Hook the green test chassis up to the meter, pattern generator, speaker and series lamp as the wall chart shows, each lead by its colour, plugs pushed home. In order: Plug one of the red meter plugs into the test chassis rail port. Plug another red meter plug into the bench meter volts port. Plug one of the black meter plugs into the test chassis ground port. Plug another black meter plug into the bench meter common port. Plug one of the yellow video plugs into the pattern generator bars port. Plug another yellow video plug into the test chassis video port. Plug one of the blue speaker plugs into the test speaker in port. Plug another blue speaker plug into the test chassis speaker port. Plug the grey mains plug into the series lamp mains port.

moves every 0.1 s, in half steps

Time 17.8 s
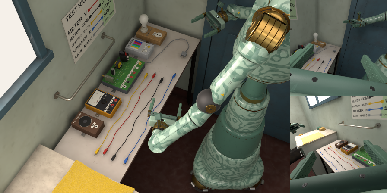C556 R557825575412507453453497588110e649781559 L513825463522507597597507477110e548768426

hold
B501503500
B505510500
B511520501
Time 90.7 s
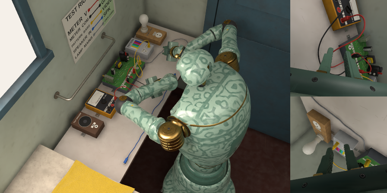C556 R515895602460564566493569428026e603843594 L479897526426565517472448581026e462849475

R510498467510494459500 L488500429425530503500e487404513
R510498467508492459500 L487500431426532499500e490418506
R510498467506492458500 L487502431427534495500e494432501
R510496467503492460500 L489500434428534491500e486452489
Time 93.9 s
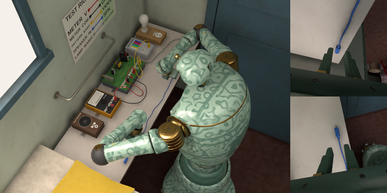C556 R524906562520590539589500454026e564846591 L465912444474586455589503454026e440846410

R510518517510500494500 L493508484493500503500
R518538535521500489500e489502495 L485518470485500505500
R524554545528498486500e483510492 L482528463480500506500
R524556547530498486500e480514489 L483532467480500506500
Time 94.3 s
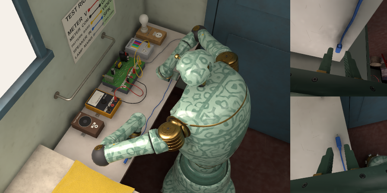C556 R527913568526582550589500454026e562847590 L462916439471580448589501454026e440848410

R521546534519500490500e487512493 L489526477487500503500
R512528519e500508498 L495516486
R504516507 L497512493
R502510500 L500510498
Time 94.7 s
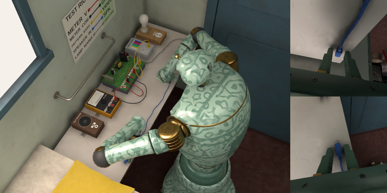C556 R530921574530577557589500454026e561850589 L460921435470577443589500453026e441850409

R500508498 L500508500
R500506498
R500506498500500500474 L500508500502500500474
hold
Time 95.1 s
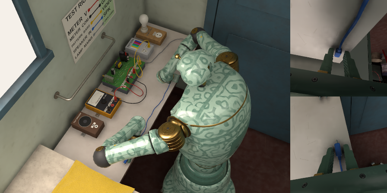C556 R530921573530576557589499454012e561850589 L461921435470576443589499453012e441851410

hold
hold
hold
hold
R498486500 L497486503
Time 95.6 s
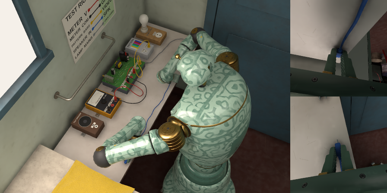C556 R530921573530576557589499454012e561850589 L461921435470577443588500453012e441851410

R494460499501502504500 L497462505503498505500
R486424497508508518500 L497430505510486521500
R478404491516516535500 L496412509520472538500
R460406485522522548500 L492414517526464547500
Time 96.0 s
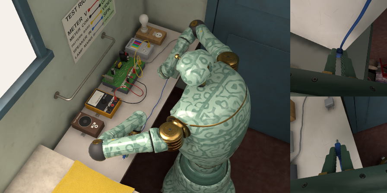C556 R526905572520576562583520448012e558838591 L459906437463577447592521467012e438839412

R445420479520524556500e459430484 L488424524531460552500
R435438472516524561500e458450480 L486434532535458551500
R429454469511524566500e460466478 L485442538540460550500
R426470466504524569500e464484479 L483454545544462549500
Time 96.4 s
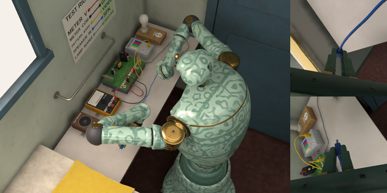C556 R512893566497573568554559439012e549826587 L456892444449573455580559505012e437821422

R424480464496524569500e471500483 L480466551549462546500
R422490463490522570500 L478480557552462543500
R420496463484520570500 L478490559554464541500e507482541
R420502463475520570500 L476498560557466538500
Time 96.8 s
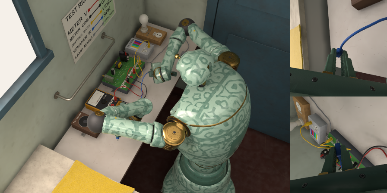C556 R495891558472571565508569428012e544828583 L451889456437570467551570550012e439813432

R420506463469518569500 L475504562562466535500
R418508464464518566500 L473508562565466530500
R416512466459518562500 L469510561566468526500
R411518469454516557500 L463518561569468522500
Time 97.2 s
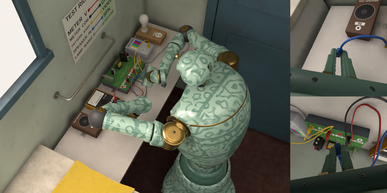C556 R477893551448568552468541414012e543839582 L444891470428567483520544588012e440814437

R407524476451514550500 L459524560569470520500e490544489
R413530488454510540500 L455530553562474515500
R425534497462506532500 L453532544553480508500
R450528505477502519500e505520497 L462526530534488504500
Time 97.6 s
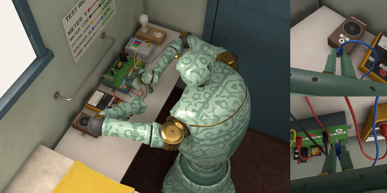C556 R459900549434566536455504411012e544849580 L435898481424565497500504600012e438824434

R474518506490500508500 L478518515516494502500
R490508506 L491508504
L498502500
R502502500500500500500
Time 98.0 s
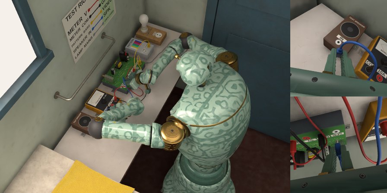C556 R457901549432565534455500411012e544850580 L433899482424565499499500600012e438827433

hold
R502500500
hold
hold
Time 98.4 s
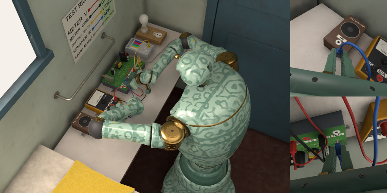C556 R457902549432565534455500411012e544850580 L433899482424565498499501600012e438827432

hold
hold
L500498498501500502500
hold
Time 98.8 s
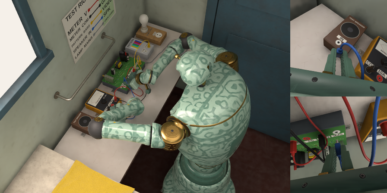C556 R457902549432565534455500411012e544850580 L433899482423564499499500600012e438827432

R500502500500500502500 L488502499
R498506500 L466506498
R496510499500502502500 L453508499
R496510499 L455508498
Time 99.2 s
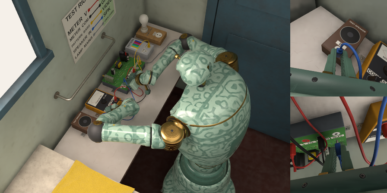C556 R456904549432565535454500411012e544852579 L425901482423564499498500600012e437828429

R498508500 L464506498500500502500
R498504500500500502500 L469504499
R500506498 L480506499
R500510498 L492510498
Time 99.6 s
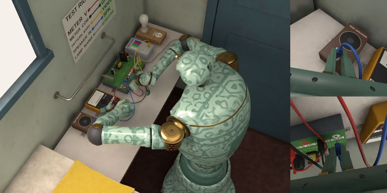C556 R456905549432564535454499411012e544853579 L420903482423563498498500600012e437829426

R500512498 L500512500
R500512500 L502512500
R502514500 L502514500
R502516500 L502516499
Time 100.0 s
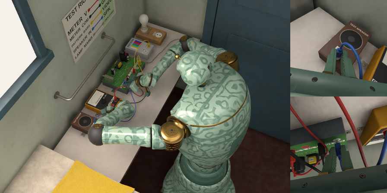C556 R456908549431563535454499411012e545854578 L420905482422563498498500600012e437831427

R500518500 L500516498
hold
hold
hold
R500514500497500493500 L500512498500500492500
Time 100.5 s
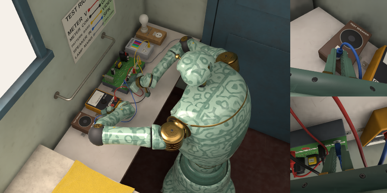C556 R456908549431563535454499411012e545855578 L420906482422562499499500600012e437832427

R500518500496500491500 L500514498501500488500
R500522500495500488500 L500518498501500486500
R502524500494500490500e494494499 L502522499499500487500
R502518499498500500500 L502516499498500500500
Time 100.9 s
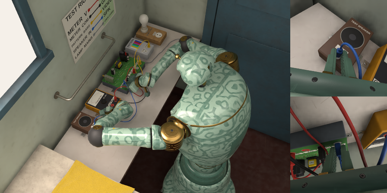C556 R456909549433566534454499411012e544854578 L419907482425566499499500600012e437832426

R502518499503500507500 L504516499500500508500e502522509
R502518499500500500500 L502516499500500502500e502526499
R502518500496500491500 L502516500500500492500e501516488
L502516499501500488500e501508488
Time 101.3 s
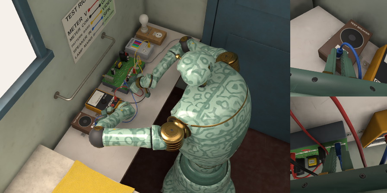C556 R456909549431563535454500411012e544855578 L420907482422563499499500600012e437835426

L502516499500500492500
hold
hold
R502510499499500498500 L502508499499500496500
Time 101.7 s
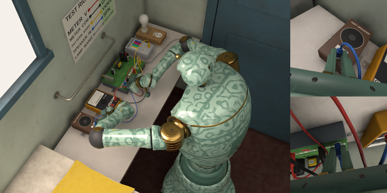C556 R456909549431564535454500411012e544855578 L420907482423563499499500600012e437835425

R502502499500500500500 L502502499500500500500
R502500500 L502498499
R502498500
L502496499
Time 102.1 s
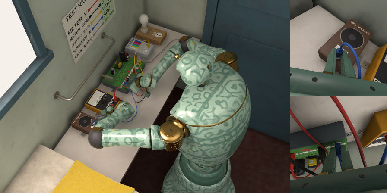C556 R456909549431564535454499411012e544855578 L420907482423563499499500600012e437835425

hold
hold
R502498500500500500510 L502496499500498500510
hold
hold
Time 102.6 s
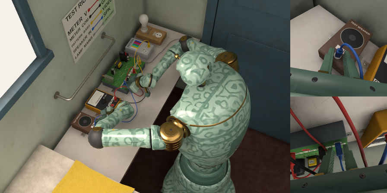C556 R456909550431564535454499411022e545855578 L420907482423564499498500600023e437834425

hold
R508494494 L502498500
R521482489 L508494500
R543464483505500497500 L516488500
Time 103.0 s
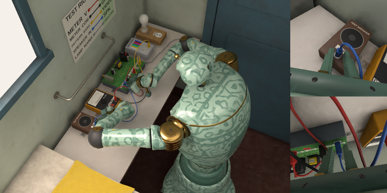C556 R458907548431564535454499411022e545855579 L420906482423564499498500600022e437834425

R571444480517498490500e509478514 L523482499
R591442497530494476500e510464521 L529478501
R601456532542492463500e516456526 L533474500
R600474563546490451500e524454528 L534472502
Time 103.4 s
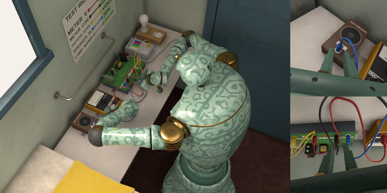C556 R476897549440566545460524411022e549848583 L426901482423564499498500600022e437832426

R596484574546488443500e527450527 L536472502
R591490577544486436500e527450525 L536474504
R587494576538484433500e526452520 L537478507
R583496575529482429527 L539480509
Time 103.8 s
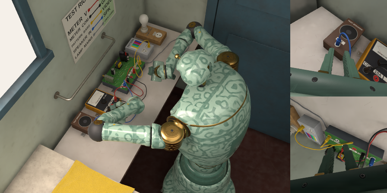C556 R495894565464571561490562422022e555838589 L434896483423564499498500600022e437828431

R581496575521480427500 L539480509
R581498575514480425500 L538480511
R582500573505478425500 L540480514
R582502573498478430500 L540482514
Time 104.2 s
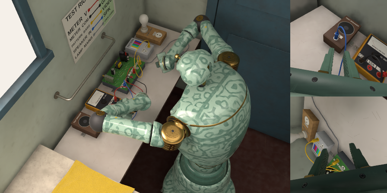C556 R512894580493576565537562431049e566831593 L442891485423563499498500600022e439823440

R581504575491476432500 L540484514498502500500
R583508575485476435500 L540484514
R585512575479474442500 L540484514500500500500
R583526573475476449500 L538484513
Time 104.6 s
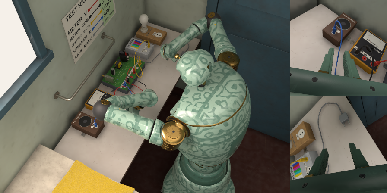C556 R530895596518580557573528437049e582831596 L451888488423563499499500600022e443817450

R578544570475478457500 L536484513
R559548553481482469500 L530488511e517486531
R532542528490490483500 L521492507
R512528509496496493500 L512496503
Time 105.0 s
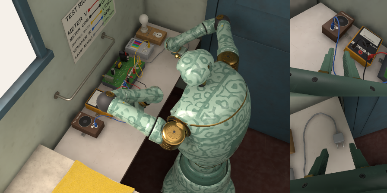C556 R543905608531582548583501445049e592836596 L457885491423563499499500600022e447813457

R502512500
hold
hold
hold
R510516517
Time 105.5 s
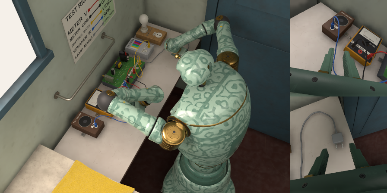C556 R543906608531582548584500445049e592836596 L458885491423563499499500600022e448813458

R520534536502498500500
R527550543500496500500
R525554543500496502500
R519544531
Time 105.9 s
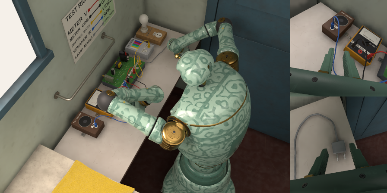C556 R548916616531582548585500447049e596840595 L458885491423563499499500600022e448813458

R510528517
R505516505
R502510500
R500506500
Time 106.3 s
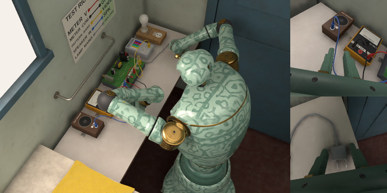C556 R549921618530582548585500447049e597842595 L458885491423563499499500600022e448813458

R498504500
hold
hold
R500502498500500500460
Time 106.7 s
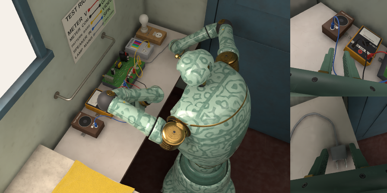C556 R549921619530582549585500447049e596842595 L458885491423563499499500600022e448813458

R500502498500500500460
R498502501501500502466
hold
hold
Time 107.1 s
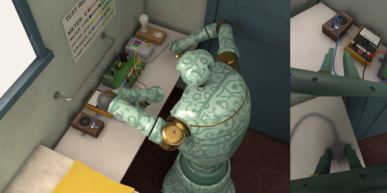C556 R549921618530582549585500447033e596842595 L458885491423563499499500600022e448813458

R500502500
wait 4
R491490486500504500500
R479480466500510500500
R456480432500530500500
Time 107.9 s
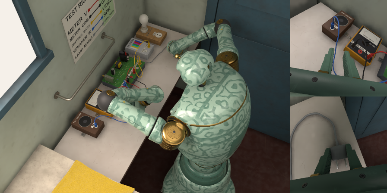C556 R546919613533582547581501442033e594842595 L458885491423563499499500600022e448813458

R440488404500548500500
R438500403500546500500
R449508420498536500500
R469514450498522500500
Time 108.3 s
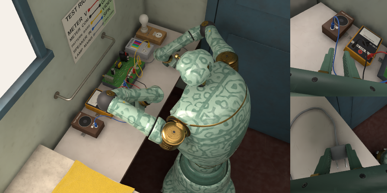C556 R534919595545582535561501420033e574843594 L458885491423563499499500600022e448813458

R486514474500510500500
R496512489
R499506498500500500534
hold
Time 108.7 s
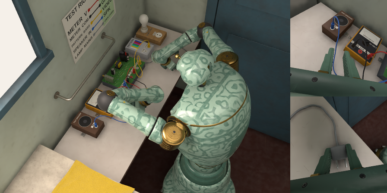C556 R533921593547582534559500419033e570845593 L458885491423563499499500600022e448813458

hold
hold
hold
hold
hold
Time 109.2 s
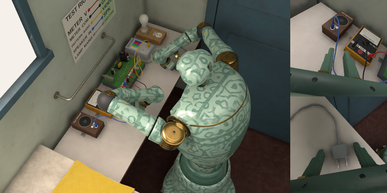C556 R532921593547582534559500419066e569845593 L457885491423563499499500600022e448813458

hold
R505500497500500502500
R505488497497500505500
R504474499491500512500
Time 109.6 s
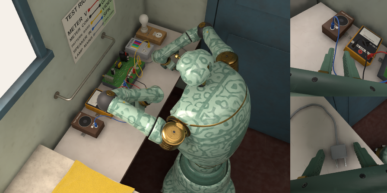C556 R533920593545583533559501419067e571844593 L457885491423563499499500600022e448813458

R500470498480500526500
R499476498470500538500
R497488497467500546500
R497498497466500548500
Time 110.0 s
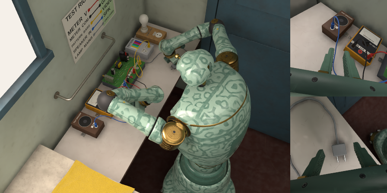C556 R532916592522596516558500419067e588842595 L458885491423563499499500600022e448813458

R497502495466500548500
R497500497469500544500
R498498500481500530500
hold
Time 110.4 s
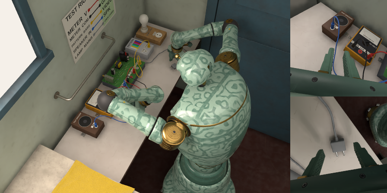C556 R532916592495600497558500419067e605841594 L458885491423563499499500600022e448813458

hold
hold
R504502501488500516482
R508504502476500533500
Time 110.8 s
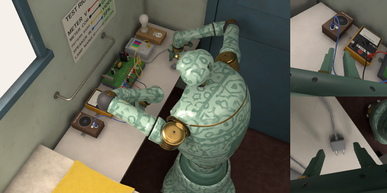C556 R532916592488599492558500419053e607841593 L457885491423563499499500600022e448813458

R510504502466500548500
R506502501460502556500
R500506500457502560500
R496512501460504556500
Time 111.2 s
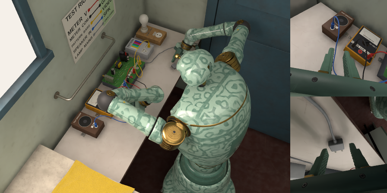C556 R533917592453582466558499418049e619840589 L458885491423563499499500600022e448813458

R491514502474504539500
R492516498
R495514495
R499512498
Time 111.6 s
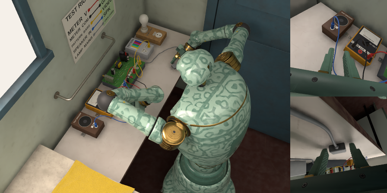C556 R531921592440569459556500417049e619843589 L458885491423563499499500600022e448813458

R500508500
R500508500500500500460
R500508500500500500460
R500508500500500500460
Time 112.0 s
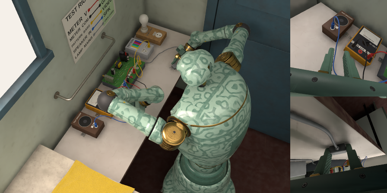C556 R531921592439568459556500417033e619844588 L458885490423563499499500600022e448813458

R500508500500500500490
R500508500502500499490
R500508500502500499490
hold
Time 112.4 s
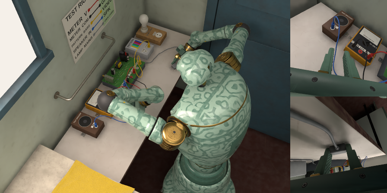C556 R531921592439568458556500417033e619844588 L458885490423563499499500600022e448813458

hold
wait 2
R500488500
R500462502503498497500
R499424506510492484500
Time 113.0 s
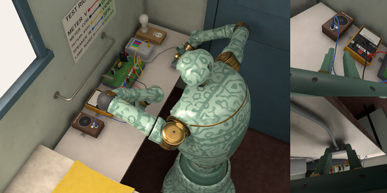C556 R531917592440569459557500418033e620842588 L458885491423563499499500600022e448813458

R500402510521488470500
R496402524532484458500
R493414539538480451500
R484430558545480449500
